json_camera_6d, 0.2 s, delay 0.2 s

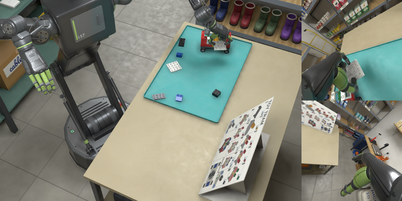R -398 -81 1432, 3 62 78, 58 63 -52, 96, tips 15 -12 123, 21 106 124, 4 106 125, -13 107 122, -28 104 102. L 363 -292 2004, 3 61 79, -100 0 3, 30, tips 16 -17 108, 16 -78 109, 6 -45 62, -10 -43 56, -22 -42 51. Base. Camera 2323, -3 -62 -78
{"right": {"position": [-0.398, -0.081, 1.432], "rotation": [0.815, -0.467, 0.342, 0.578, 0.630, -0.518], "gripper": 0.096, "thumb": [0.015, -0.012, 0.123], "index": [0.021, 0.106, 0.124], "middle": [0.004, 0.106, 0.125], "ring": [-0.013, 0.107, 0.122], "little": [-0.028, 0.104, 0.102]}, "left": {"position": [0.363, -0.292, 2.004], "rotation": [-0.018, 0.789, -0.614, -1.000, 0.001, 0.031], "gripper": 0.030, "thumb": [0.016, -0.017, 0.108], "index": [0.016, -0.078, 0.109], "middle": [0.006, -0.045, 0.062], "ring": [-0.010, -0.043, 0.056], "little": [-0.022, -0.042, 0.051]}, "base": [0.000, 0.000, 0.000]}

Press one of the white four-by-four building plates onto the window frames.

{"right": {"position": [-0.398, -0.081, 1.432], "rotation": [0.815, -0.466, 0.343, 0.578, 0.630, -0.518], "gripper": 0.096, "thumb": [0.015, -0.012, 0.123], "index": [0.021, 0.106, 0.124], "middle": [0.004, 0.106, 0.125], "ring": [-0.013, 0.107, 0.122], "little": [-0.028, 0.104, 0.102]}, "left": {"position": [0.400, -0.365, 2.036], "rotation": [-0.107, 0.785, -0.611, -0.994, -0.070, 0.085], "gripper": 0.015, "thumb": [0.016, -0.026, 0.107], "index": [0.017, -0.069, 0.106], "middle": [0.006, -0.045, 0.062], "ring": [-0.010, -0.043, 0.056], "little": [-0.022, -0.042, 0.051]}, "base": [0.000, 0.000, 0.000]}
